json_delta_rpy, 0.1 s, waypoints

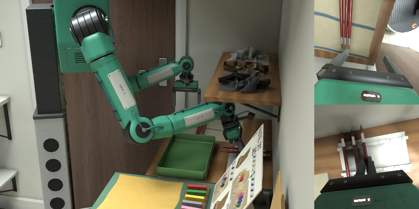R 660 -268 839, 40 -15 -90, -36 -93 0, 10. L 515 188 887, 1 0 -100, -94 35 -1, 110. Base. Camera 113 -1744 1629, 12 93 -35, 99 -13 -1

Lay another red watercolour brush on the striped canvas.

{"right": {"position": {"x": 14.3, "y": 64.3, "z": 14.4}, "rotation": {"roll": -0.2, "pitch": 0.3, "yaw": 5.6}, "grip": 0.00}, "left": {"position": {"x": 0.1, "y": 0.4, "z": -0.2}, "rotation": {"roll": 0.0, "pitch": 0.0, "yaw": 0.4}}, "base": {"forward": 0.0, "left": -0.3, "turn_left": 0.0}}
